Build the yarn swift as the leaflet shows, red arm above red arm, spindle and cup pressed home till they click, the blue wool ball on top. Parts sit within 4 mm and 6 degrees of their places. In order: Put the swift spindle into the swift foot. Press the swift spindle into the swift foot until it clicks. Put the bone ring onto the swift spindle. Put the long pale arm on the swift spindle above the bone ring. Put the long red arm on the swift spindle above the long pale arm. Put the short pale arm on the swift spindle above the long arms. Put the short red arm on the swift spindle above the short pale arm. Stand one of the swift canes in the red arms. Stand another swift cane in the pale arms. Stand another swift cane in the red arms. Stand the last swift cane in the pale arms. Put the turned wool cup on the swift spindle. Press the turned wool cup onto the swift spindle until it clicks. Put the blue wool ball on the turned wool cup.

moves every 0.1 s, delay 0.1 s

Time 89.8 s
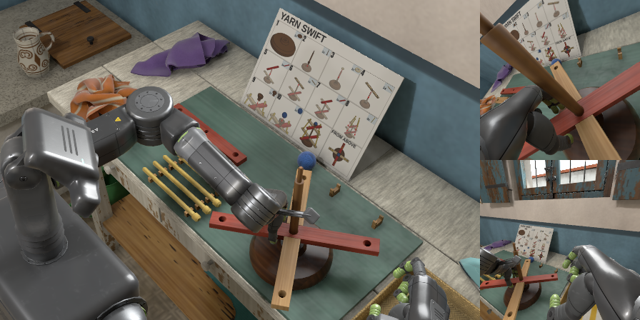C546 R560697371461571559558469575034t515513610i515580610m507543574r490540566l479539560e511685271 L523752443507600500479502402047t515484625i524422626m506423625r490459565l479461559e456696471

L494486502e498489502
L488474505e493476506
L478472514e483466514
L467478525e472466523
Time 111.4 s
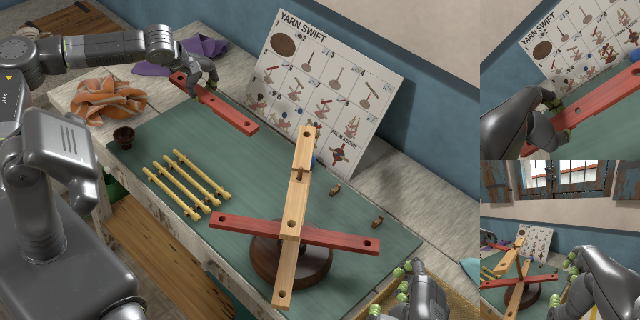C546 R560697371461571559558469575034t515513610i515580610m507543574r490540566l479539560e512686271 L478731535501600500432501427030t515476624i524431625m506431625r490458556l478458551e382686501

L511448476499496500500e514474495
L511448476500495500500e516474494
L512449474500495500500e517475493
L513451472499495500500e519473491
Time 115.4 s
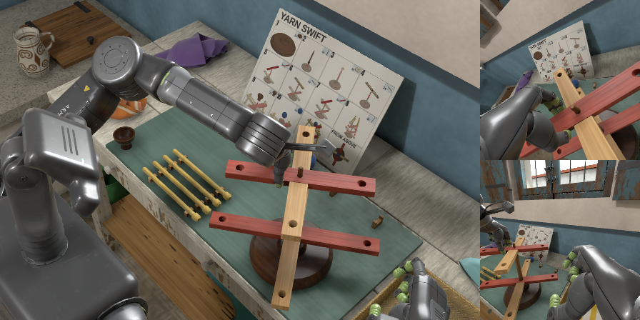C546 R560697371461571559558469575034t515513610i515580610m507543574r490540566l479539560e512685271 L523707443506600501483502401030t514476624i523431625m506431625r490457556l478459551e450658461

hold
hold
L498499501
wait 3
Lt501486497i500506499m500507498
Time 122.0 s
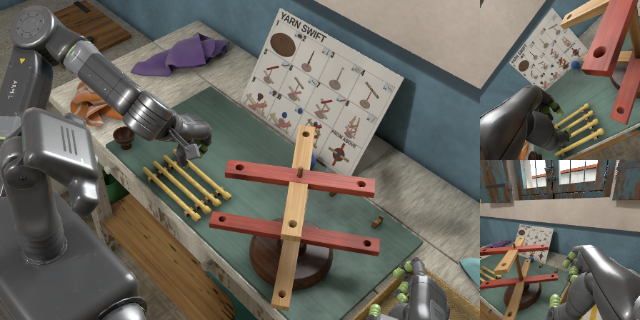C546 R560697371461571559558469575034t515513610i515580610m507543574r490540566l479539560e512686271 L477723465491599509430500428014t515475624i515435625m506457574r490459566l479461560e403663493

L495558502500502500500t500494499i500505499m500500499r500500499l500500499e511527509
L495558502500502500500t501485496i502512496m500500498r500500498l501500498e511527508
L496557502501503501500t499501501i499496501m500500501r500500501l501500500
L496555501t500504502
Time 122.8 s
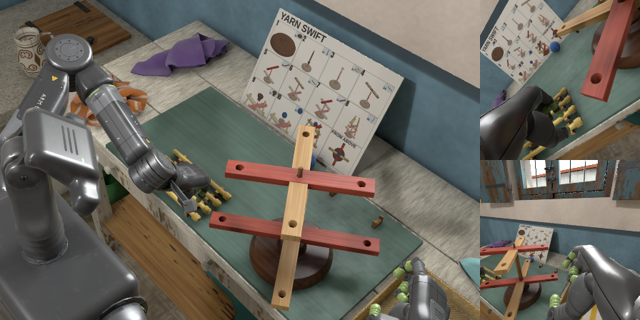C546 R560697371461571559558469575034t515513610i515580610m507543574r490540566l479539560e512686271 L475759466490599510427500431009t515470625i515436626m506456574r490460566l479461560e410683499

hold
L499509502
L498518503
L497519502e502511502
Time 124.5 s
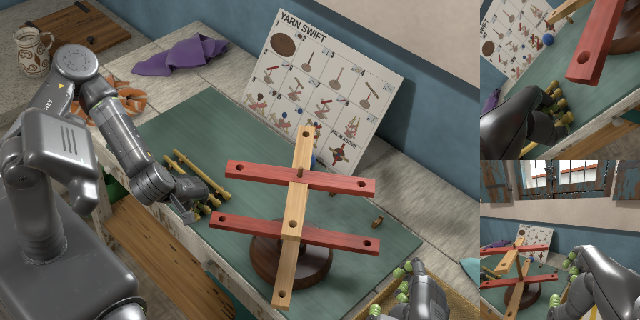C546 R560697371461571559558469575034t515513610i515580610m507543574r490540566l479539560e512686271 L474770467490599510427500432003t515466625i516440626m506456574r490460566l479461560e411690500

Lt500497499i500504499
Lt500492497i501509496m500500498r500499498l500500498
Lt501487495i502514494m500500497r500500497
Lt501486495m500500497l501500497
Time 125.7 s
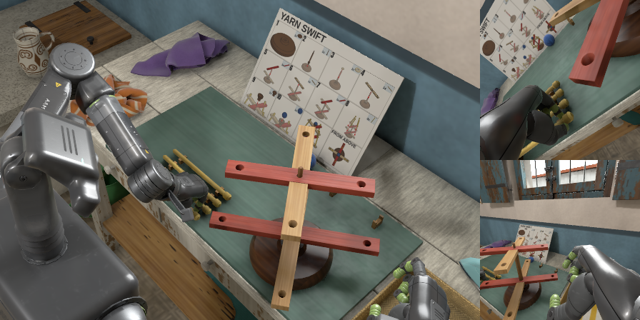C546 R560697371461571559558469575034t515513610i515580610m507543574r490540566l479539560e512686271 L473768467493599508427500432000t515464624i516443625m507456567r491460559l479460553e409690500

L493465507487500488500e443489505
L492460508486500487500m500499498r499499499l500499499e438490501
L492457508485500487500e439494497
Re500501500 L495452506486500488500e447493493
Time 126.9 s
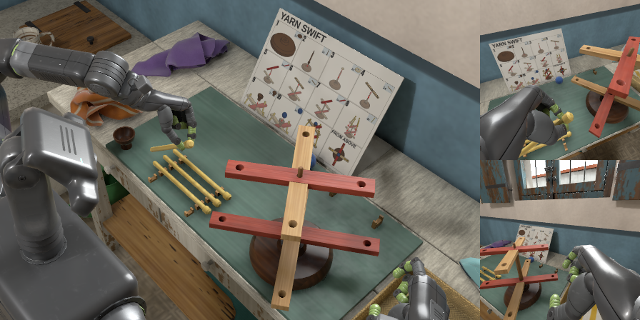C546 R560697371461571559558469575034t515513610i515580610m507543574r490540566l479539560e512686271 L473710469530586460426495433000t515464624i516443625m507455563r490457556l478458551e365679495

L503444500489501494500
L503444500489501494500
L503445500490501494500e504488497
L503445500490500494500e504487497
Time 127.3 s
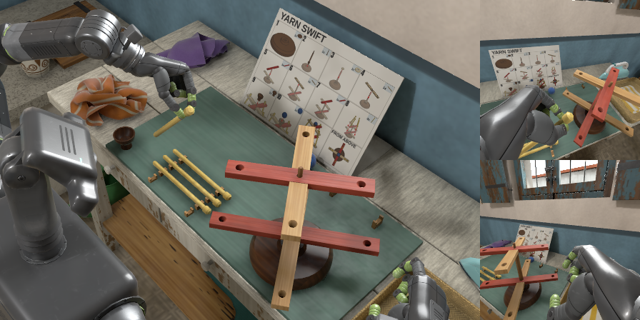C546 R560697371461571559558469575034t515513610i515580610m507543574r490540566l479539560e512686271 L475687468537577447425491435000t515464624i516443625m507455563r490457556l478458551e365675494

L504444500489500493500e507486497
L504444499489500493500
L506446498489501493500
L515451493488501493500
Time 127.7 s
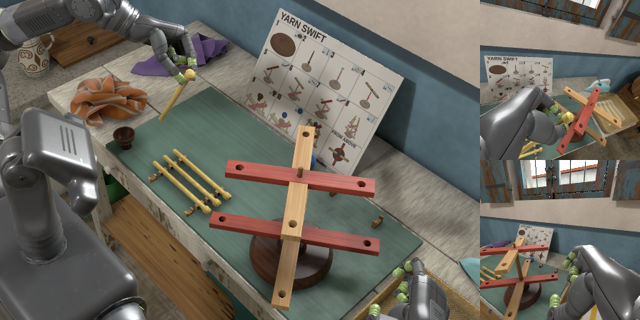C546 R560697371461571559558469575034t515513610i515580610m507543574r490540566l479539560e512686271 L477664467543564437424489436000t514464624i516443625m507455563r490457556l478458551e368670493

L526461486487500492500
L537477479487500492500e526486499
L543492474488500493500
L546503472489500493500
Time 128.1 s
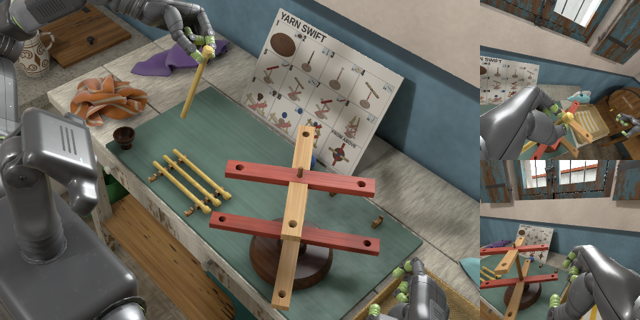C546 R560697371461571559558469575034t515513610i515580610m507543574r490540566l479539560e512686271 L489650460548548427422486439000t514464624i516443625m507455563r490457556l478458551e377664493

L547507472490500493500
L547509472491499493500e534493498
L544508473491499494500e533489494
L528506482494500496500t503486495
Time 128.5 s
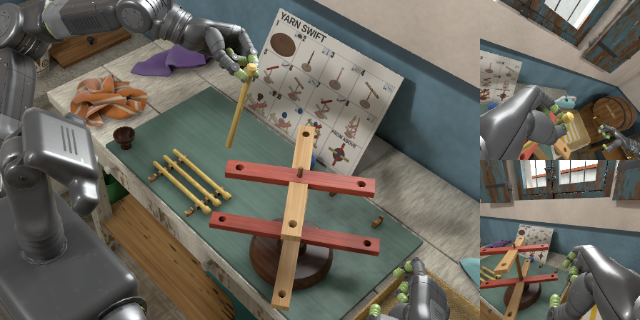C546 R560697371461571559558469575034t515513610i515580610m507543574r490540566l479539560e512686271 L508652449552534422421485441000t514464624i516443625m507455563r490457556l478458551e391662493

hold
L499500502
L497500502500499499500
hold
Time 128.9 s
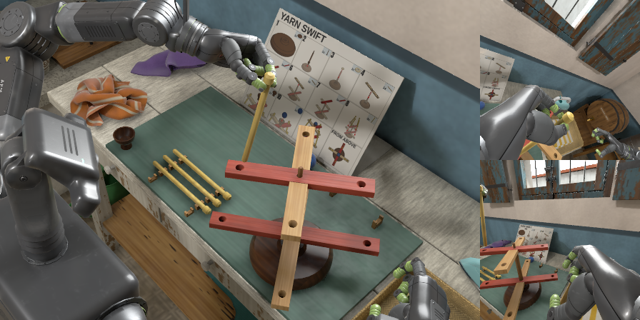C546 R560697371461571559558469575034t515513610i515580610m507543574r490540566l479539560e512686271 L513652445553529420420485442000t515464624i516443625m507455563r490457556l478458551e396660492

hold
L500499500
L499502500500500501500
L498507501499499502500
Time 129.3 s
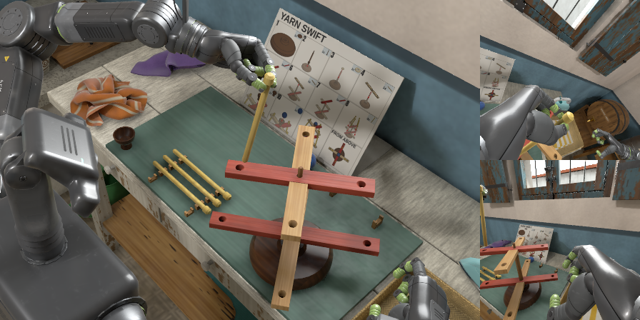C546 R560697371461571559558469575034t515513610i515580610m507543574r490540566l479539560e512686271 L513653445553529421420485441000t515464624i516443625m507455563r490457556l478458551e396660492

L497511501499499503500
L497511501
L497510501
L497510501
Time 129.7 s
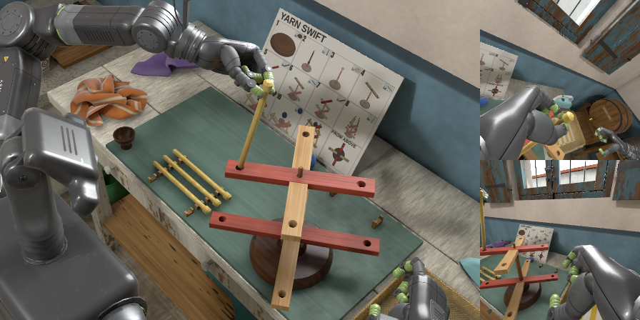C546 R560697371461571559558469575034t515513610i515580610m507543574r490540566l479539560e512686271 L513657445553530421421483441000t515464624i516443625m507455563r490457556l478458551e395660492

L497507502
hold
hold
L499499500
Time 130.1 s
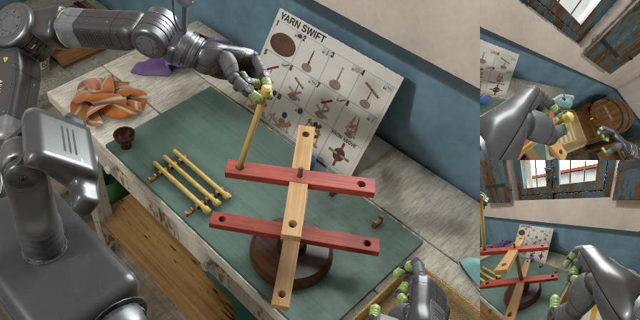C546 R560697371461571559558469575034t515513610i515580610m507543574r490540566l479539560e512686271 L512659445553530421421483441000t515464624i516443625m507455563r490457556l478458551e394661493

hold
L498501500
L496512501
L493524503
L492531503
L492531503500500499500e490508504
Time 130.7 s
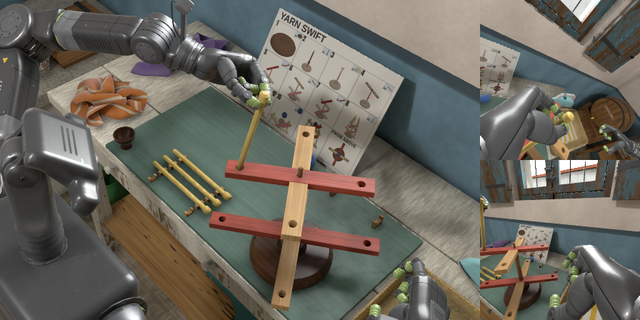C546 R560697371461571559558469575034t515513610i515580610m507543574r490540566l479539560e512686271 L511664445553530421421483441000t515464624i516443625m507455563r490457556l478458551e393663494

L492532502e491507503
L492531503e491507503
L492532503e493508503
L492531503e494506502
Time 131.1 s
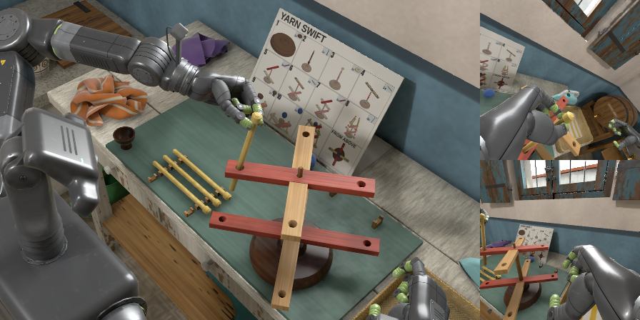C546 R560697371461571559558469575034t515513610i515580610m507543574r490540566l479539560e512686271 L508677446553530421421483441000t515464624i516443625m507455563r490457556l478458551e389666495

L492532502
L492532502
L492532503
L493530502
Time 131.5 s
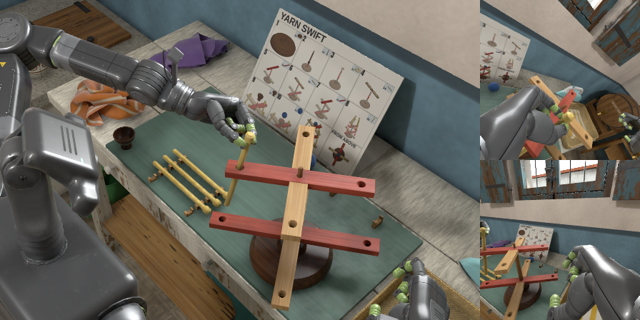C546 R560697371461571559558469575034t515513610i515580610m507543574r490540566l479539560e512686271 L505690447553530421421483441000t515464624i516443625m507455563r490457556l478458551e386670497

L495518502
L497507501
hold
hold
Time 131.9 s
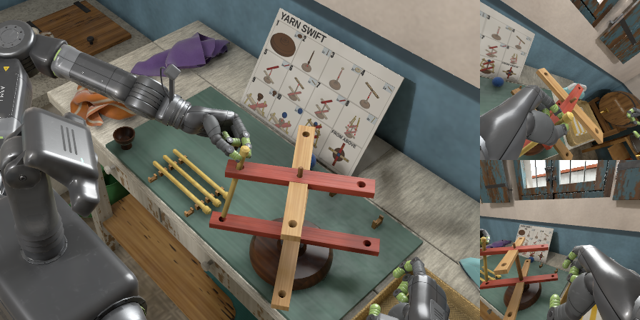C546 R560697371461571559558469575034t515513610i515580610m507543574r490540566l479539560e512686271 L503699447553530421421483441000t515464624i516443625m507455563r490457556l478458551e385675498

hold
L499505501501501499500
L498510502
L497512502
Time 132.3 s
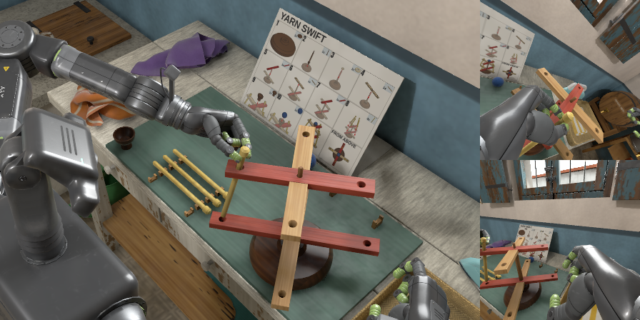C546 R560697371461571559558469575034t515513610i515580610m507543574r490540566l479539560e512686271 L503699447553530421421484441000t515464624i516443625m507455563r490457556l478458551e385675499

L497510502
L498506501
hold
hold
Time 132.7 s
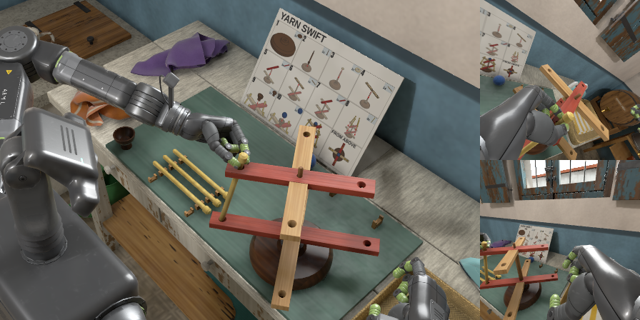C546 R560697371461571559558469575034t515513610i515580610m507543574r490540566l479539560e512686271 L502704448553530421421485441000t515464624i516443625m507455563r490457556l478458551e385679500

L498502495500499501500
L496503489499497501500
L496503483498494500500
L498501478496493499500
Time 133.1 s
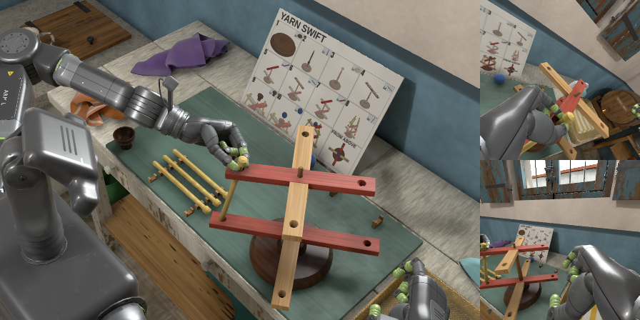C546 R560697371461571559558469575034t515513610i515580610m507543574r490540566l479539560e512686271 L502704445554530421422484440000t515464624i516443625m507455563r490457556l478458551e385682500

L500500474496492499500
L502499472496491499500
L505499471496491499500
L508500472495491499500e544522497
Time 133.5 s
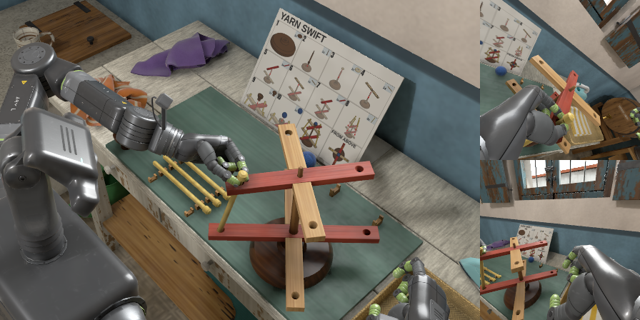C546 R560697371461571559558469575034t515513610i515580610m507543574r490540566l479539560e512686271 L502705436563526427429481432000t515464624i516443625m507455563r490457556l478458551e393692502

L510500474495491498500e548527493
L511500477496492497500e547529489
L512500479497493497500e545529486
L512500482497493498500e542528484
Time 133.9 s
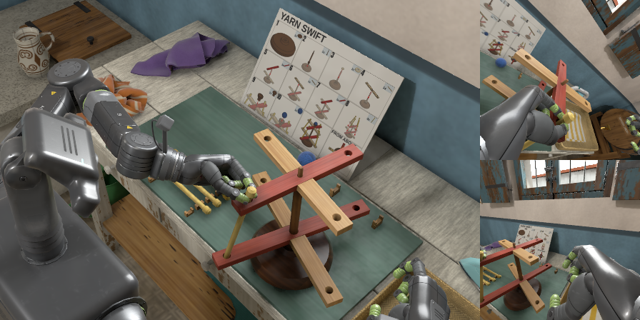C546 R560697371461571559558469575034t515513610i515580610m507543574r490540566l479539560e512686271 L507705425572520434437479425000t515464624i516443625m507455563r490457556l478458551e411702500

L511500486498494498500e534523485
L508500491498496498500e524518487
L502500498499499499500e507513495
L495499505500502501500e494509501
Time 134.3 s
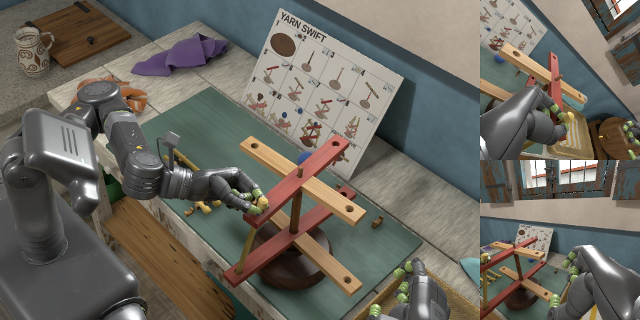C546 R560697371461571559558469575034t515513610i515580610m507543574r490540566l479539560e512686271 L512705419577516439442478421000t515464624i516443625m507455563r490457556l478458551e425711494

L491498509501503501500e486506505
L491499509501503501500e485506505
L494499506e490503503
Le497501501
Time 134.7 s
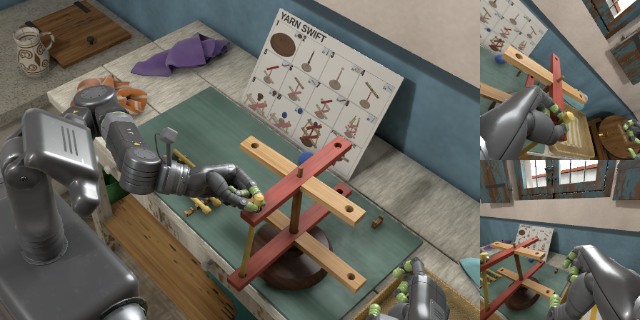C546 R560697371461571559558469575034t515513610i515580610m507543574r490540566l479539560e512686271 L510705421575518437440478423000t515464624i516443625m507455563r490457556l478458551e421714496

hold
hold
hold
Lt500493498i501507498
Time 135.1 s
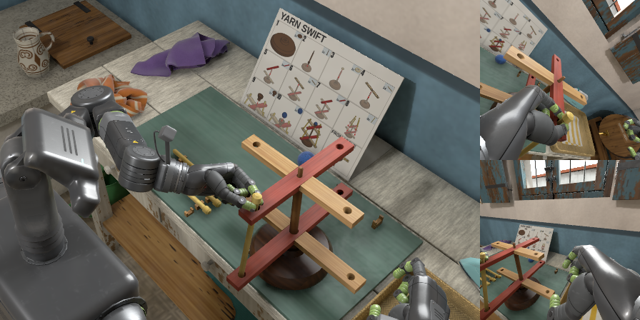C546 R560697371461571559558469575034t515513610i515580610m507543574r490540566l479539560e512686271 L509705422575518436440478423000t515464624i516443625m507455563r490457556l478458551e420715496

Lt500501500i500501500
Li500499500
Lt500502500i500499500
Li500498500
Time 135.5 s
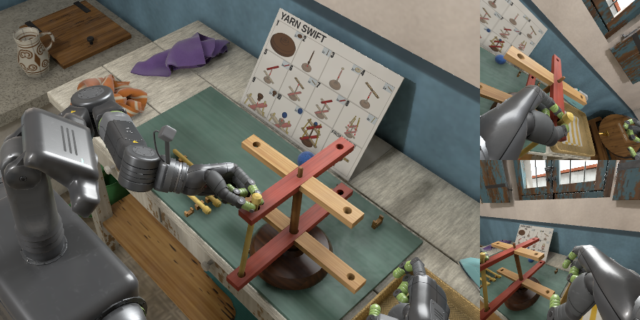C546 R560697371461571559558469575034t515513610i515580610m507543574r490540566l479539560e512686271 L509705422575518436440478423003t515466624i516441626m507455563r490457556l478458551e420715496

Lt501502500i500497500
Lt500507500i499491499m500501504r500502504l500501501
Li499491499r500501503l501503503
Lm500501508r500502507l501502505
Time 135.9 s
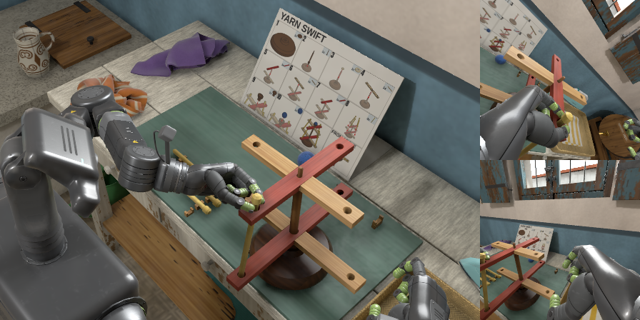C546 R560697371461571559558469575034t515513610i515580610m507543574r490540566l479539560e512686271 L509704422575518436440478423009t515470624i516436625m507456565r490458558l478459552e420714496

Lm500500505l500501503
Li500499501m500500504r500500504l500500502
Lm499500502r500500502l500500502
Lm499500502r500500502
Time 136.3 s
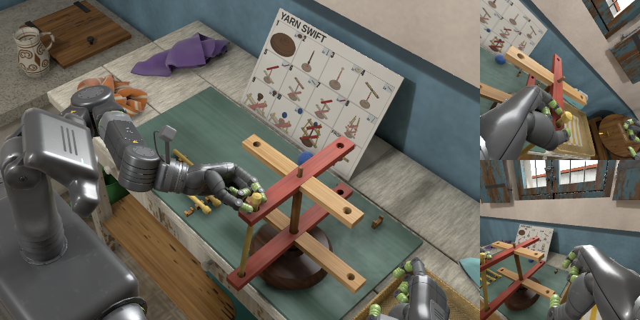C546 R560697371461571559558469575034t515513610i515580610m507543574r490540566l479539560e512686271 L509704422575518436440478423015t515473624i515431625m507456571r490459563l478461556e420714496

Li499501500m500500502
Lm500500502r500500502l500500502
Li499502500m500500502r500501501
Li500502500
L500500501
hold
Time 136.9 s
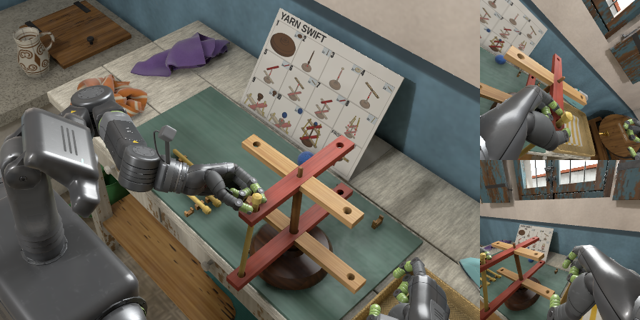C546 R560697371461571559558469575034t515513610i515580610m507543574r490540566l479539560e512686271 L509705422575518436440478423014t515474624i515432626m506457574r490460566l478461559e420714496

hold
hold
L494497506e494506501
L488493511e486511503
L480485518e479511505
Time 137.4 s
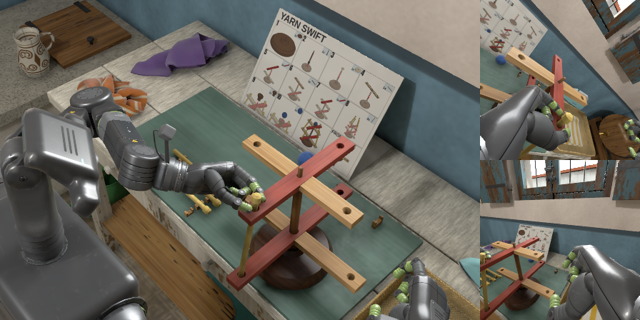C546 R560697371461571559558469575034t515513610i515580610m507543574r490540566l479539560e512686271 L508704423575518436440478423014t515474624i515433626m506457574r490460566l478461559e419715496

L475479522501501501500t500498500i500503500e472499509
L475482526505502504500t501496499i501505499
L479488527510503508500t501487497i502514496m500500498r500499498l501500499
L485499524513503511500t500498500i500503499m500500501r500499500l501500500
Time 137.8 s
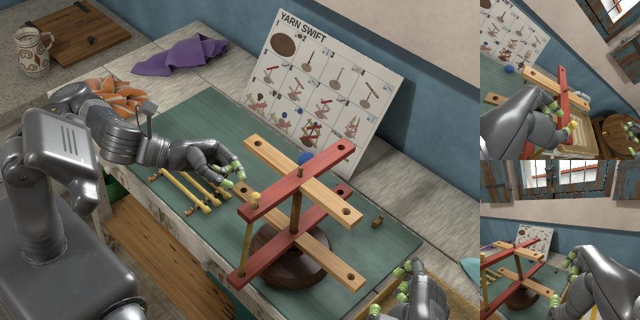C546 R560697371461571559558469575034t515513610i515580610m507543574r490540566l479539560e512686271 L499698432573524436440479423010t515471624i515436625m506457574r490460566l478461559e408715499

L490507520515504512500t501492498i501508498m500500499r500500499l500500499
L493512519515504513500t500506502i499493502m500500501r500500501l500500501
L493513519515504513500
L493513519515504513500
